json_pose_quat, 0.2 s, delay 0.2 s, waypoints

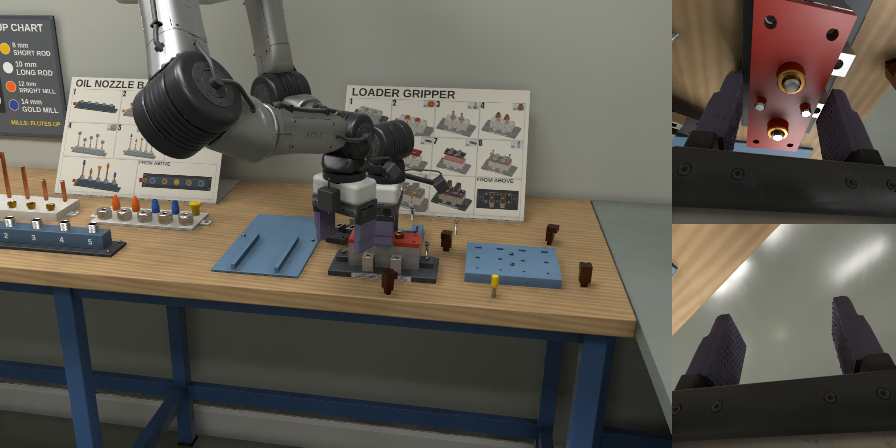R 309 -208 125, 0 1 -100, 86 -52 0, 72. L 358 -44 73, 0 0 -100, -1 -100 0, 62. Base. Camera 500 -1310 573, -17 92 -36, 98 18 0
{"right": {"position": [0.309, -0.208, 0.125], "rotation": [0.002, -0.871, -0.491, -0.003], "gripper": 0.072}, "left": {"position": [0.358, -0.044, 0.073], "rotation": [0.001, 1.000, -0.006, 0.001], "gripper": 0.062}, "base": [0.000, 0.000, 0.000]}

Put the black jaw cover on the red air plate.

{"right": {"position": [0.289, -0.140, 0.124]}, "left": {"position": [0.380, -0.009, 0.108], "rotation": [0.000, 1.000, -0.010, 0.000], "gripper": 0.030}}
